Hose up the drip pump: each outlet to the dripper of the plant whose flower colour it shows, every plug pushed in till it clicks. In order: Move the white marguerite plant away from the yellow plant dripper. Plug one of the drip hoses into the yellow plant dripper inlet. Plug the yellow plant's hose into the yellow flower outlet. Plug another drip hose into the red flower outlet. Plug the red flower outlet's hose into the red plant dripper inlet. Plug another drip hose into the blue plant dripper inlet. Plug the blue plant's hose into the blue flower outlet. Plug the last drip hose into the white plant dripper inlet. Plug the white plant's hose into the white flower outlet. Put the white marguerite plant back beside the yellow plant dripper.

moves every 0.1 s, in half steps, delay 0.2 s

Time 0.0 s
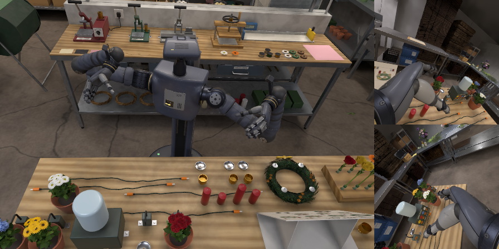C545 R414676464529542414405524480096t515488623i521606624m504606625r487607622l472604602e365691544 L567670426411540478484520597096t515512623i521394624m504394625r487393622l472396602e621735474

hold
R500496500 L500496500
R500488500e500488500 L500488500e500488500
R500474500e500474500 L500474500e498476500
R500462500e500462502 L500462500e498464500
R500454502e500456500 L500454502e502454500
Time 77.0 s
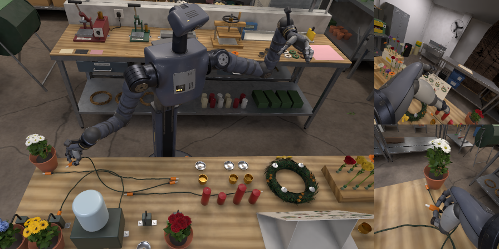C545 R383752425488588455417516554003t518533607i518558609m507544564r490541557l478542551e425746502 L623629493455540420419520556096t515512623i521394624m504394625r487393622l472396602e626694565

R592516463500464492500t503521486i505479485m500501498r500501498l500500499e518506500
R588518457500464490500t502517489i504483488l500501498e514504492
R584520451498466490500t502514491i503486491r500501499l500500499e492500484
R572528439500470490500e462492472
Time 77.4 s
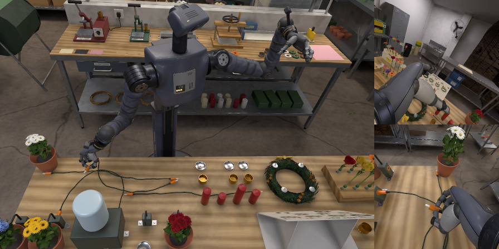C545 R403755418506588454407522530004t518533607i518558609m506545562r490542556l478542551e429747502 L623629493455540420419520556096t515512623i521394624m504394625r487393622l472396602e626694565

R561534430500474490500t502517489i504483488m500500501e466494458
R549534428500478490500t502519487i504481486l501500501e490500450
R542532432502480492500t503522485i505479484e504504450
R536526438502482494500t503524484i505477482e506502454
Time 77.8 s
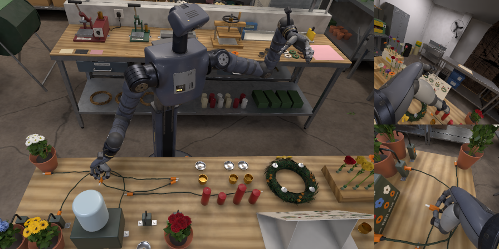C545 R420762403523587457405529508004t517533607i518558609m506545562r490543555l478542550e424746494 L623629493455540420419520556096t515512623i521394624m504394625r487393622l472396602e626694565

R530524448500486494500t504526481i506475479e506502460
R524520456500488494500
R520516466500490496500t503525483i505476481
R514512474500494498500t503521486i505479485m500500499l500500499
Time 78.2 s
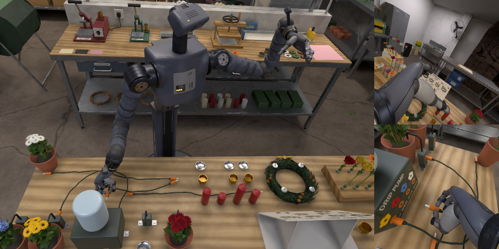C545 R428767391531587461406533497004t518533607i518558609m506545562r490543555l478542551e425747485 L623629493455540420419519556096t515512623i521394624m504394625r487393622l472396602e626694565

R510508480500496498500t502517489i504483488m500501498r500501499
R506504490t502513492i503487491
Rm500499500
Rm500499501l500500501
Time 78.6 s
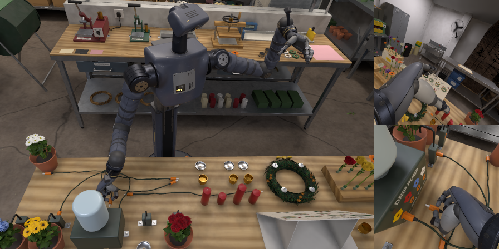C545 R430769387534586463406534494004t517533607i518558609m506546561r490544555l478542550e426747482 L623629493455540420419519556096t515512623i521394624m504394625r487393622l472396602e626694565

hold
Rm500500501r500499501
hold
hold
R494494508498504502500
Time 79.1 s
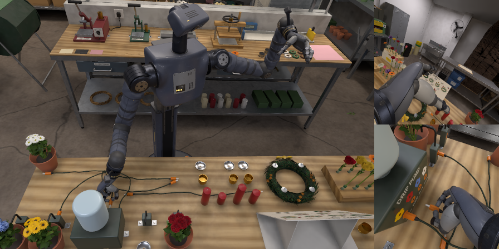C545 R430769387534586462406534494004t518533607i518558609m506545562r490543556l478542551e426747482 L623629493455540420419520556096t515512623i521394624m504394625r487393622l472396602e626694565

R488488520496508504500
R482482532494514508500
R476476542494518510500
R470470552492524512500e496498542
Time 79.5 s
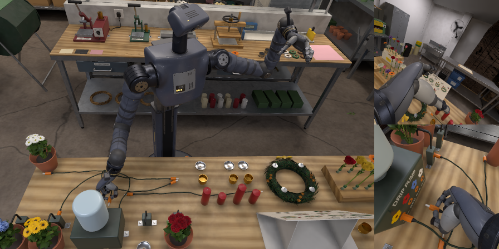C545 R428767391529586458405531499004t518533607i518558609m506545562r490543556l478542551e426747486 L623629493455540420419519556096t515512623i521394624m504394625r487393622l472396602e626694565

R464466560492528514500e494498546
R456464564494530514500t502515491i503484490e498498542
R450464562496532514500t502518489i504482488e500498534
R444466558500536514500t502521487i504480486e498496524
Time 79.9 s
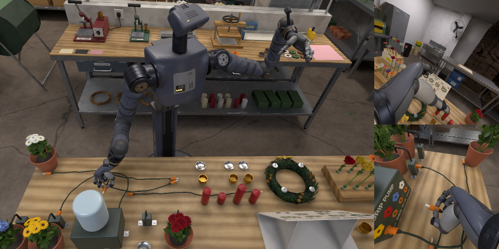C545 R419760403512586450404522516004t518533607i519558609m506545562r490543556l478542551e426747495 L623629493455540420419519556096t515512623i521394624m504394625r487393622l472396602e626694565

R440468554502536514500t503523484i505478483e496496512
R438468552504536514500t504525482i506476481e492496506
R436470552504536512500t504526481i506475480e508504498
R434468550504538512500e546516488
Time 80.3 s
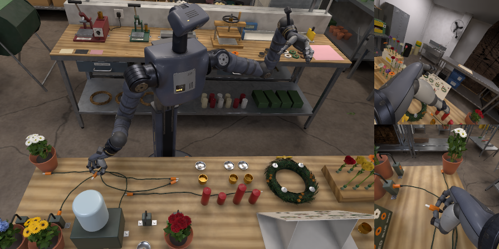C545 R406752415490586450410513541004t517533607i518558609m506545562r490543556l478542551e425746499 L623629493455540420419520556096t515512623i521394624m504394625r487393622l472396602e626694565

R436470550506538512500e570522479
R440470552506536512500e566518474
R442472556508534512500e552514472
R446472560510534512500e540510470
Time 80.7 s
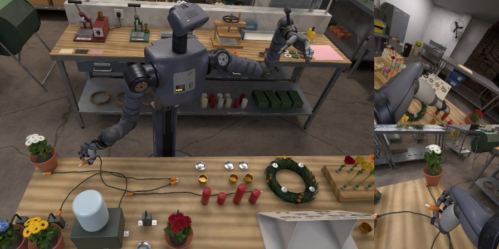C545 R391745426470586458423504564003t518533607i518559609m506545562r490543556l478542551e436750495 L623629493455540420419520556096t515512623i521394624m504394625r487393622l472396602e626694565

R448472564510534512500e532506472
R452472568512532510500e524502474
R455470570512530508500e516502474
R457470570512528508500e520502466
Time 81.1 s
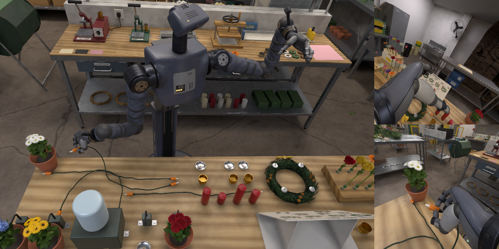C545 R378738443454585476443493582003t518534607i518559609m506545562r490543556l478542551e443751490 L623629493455540420419520556096t515512623i521394624m504394625r487393622l472396602e626694565

R457472570512528508500e526500456
R455474570512530508500e528498446
R455478570512530506500e524494440
R455484570508530504500e514492440
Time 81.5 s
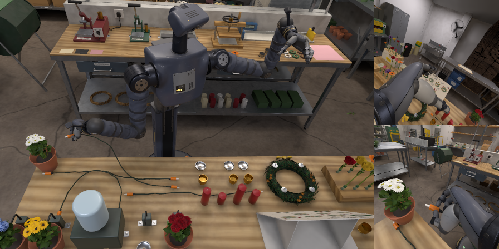C545 R369733459446584493463483591003t518534607i518559609m506545562r490543556l478542551e448751481 L623629493455540420419519556096t515512623i521394624m504394625r487393622l472396602e626694565

R456490566506528504500e506490442
R458496560504524502500e500486442
R464498552502522502500e496484444
R468500544500518502500e486488464
